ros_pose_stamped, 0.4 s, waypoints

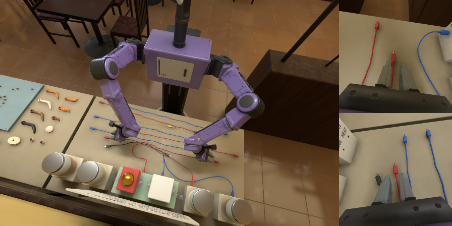R 483 -297 56, 8 -70 -71, -99 -11 0, 21. L 485 320 57, 7 71 -70, 100 -9 0, 21. Base. Camera 745 72 993, -47 -6 -88, -21 98 5
right_pose: {position: {x: 0.4832, y: -0.2969, z: 0.0555}, orientation: {x: 0.689, y: -0.615, z: 0.286, w: 0.254}}
right_gripper: {position: 0.0209}
left_pose: {position: {x: 0.4850, y: 0.3202, z: 0.0567}, orientation: {x: -0.683, y: -0.622, z: -0.284, w: 0.258}}
left_gripper: {position: 0.0209}
base: {forward: 0.0000, left: 0.0000, turn_left: 0.000}

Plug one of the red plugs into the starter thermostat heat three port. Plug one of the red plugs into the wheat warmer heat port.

right_pose: {position: {x: 0.4880, y: -0.3381, z: 0.0205}, orientation: {x: 0.684, y: -0.621, z: 0.284, w: 0.256}}
left_pose: {position: {x: 0.4833, y: 0.3557, z: 0.0200}, orientation: {x: -0.658, y: -0.650, z: -0.273, w: 0.266}}
base: {forward: 0.0002, left: 0.0000, turn_left: 0.000}
